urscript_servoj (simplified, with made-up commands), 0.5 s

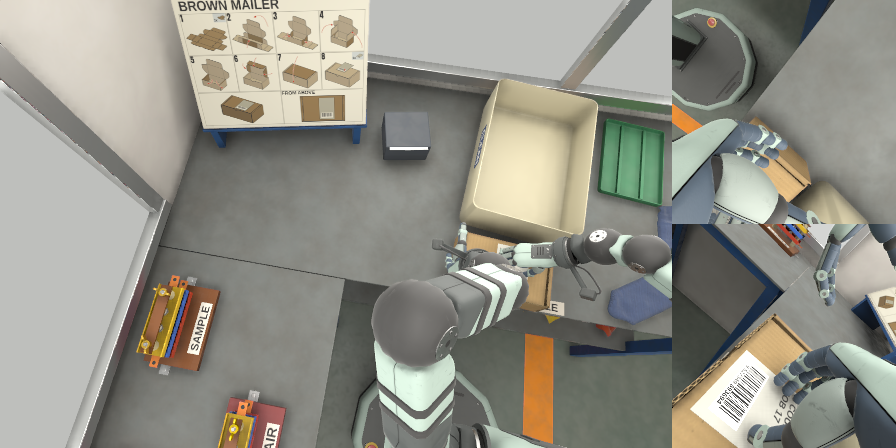R joints 96 22 80 87 47 -26 -102, 463 27 908, -14 3 -99, 0 100 3, 40, tips 12 13 104, 18 65 105, 4 65 105, -11 66 102. L joints 153 20 33 131 40 -7 -171, 463 186 1002, 86 7 -51, 51 4 86, 76, tips 12 5 105, 18 -83 105, 3 -84 105, -11 -83 102. Torso joints 709. Base. Camera 162 370 1827, 32 9 -94, 25 -97 0
right: servoj([1.6696, 0.3877, 1.3970, 1.5260, 0.8216, -0.4529, -1.7885])
right: rq_move(128)
right: set_thumb([0.012, 0.013, 0.104])
right: set_index([0.018, 0.065, 0.105])
right: set_middle([0.004, 0.065, 0.105])
right: set_ring([-0.011, 0.066, 0.102])
left: servoj([2.6667, 0.3472, 0.5834, 2.2805, 0.6924, -0.1287, -2.9905])
left: rq_move(14)
left: set_thumb([0.012, 0.005, 0.105])
left: set_index([0.018, -0.083, 0.105])
left: set_middle([0.003, -0.084, 0.105])
left: set_ring([-0.011, -0.083, 0.102])
set_torso([0.709])
set_base([0.000, 0.000, 0.0000])

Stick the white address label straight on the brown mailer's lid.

right: servoj([1.6600, 0.4261, 1.4076, 1.6333, 0.8117, -0.3938, -1.7432])
right: rq_move(129)
right: set_thumb([0.013, 0.013, 0.104])
right: set_index([0.018, 0.066, 0.105])
right: set_middle([0.004, 0.065, 0.106])
left: servoj([2.6685, 0.3428, 0.5858, 2.2863, 0.6946, -0.1188, -2.9823])
left: set_middle([0.003, -0.084, 0.106])
left: set_ring([-0.011, -0.084, 0.102])
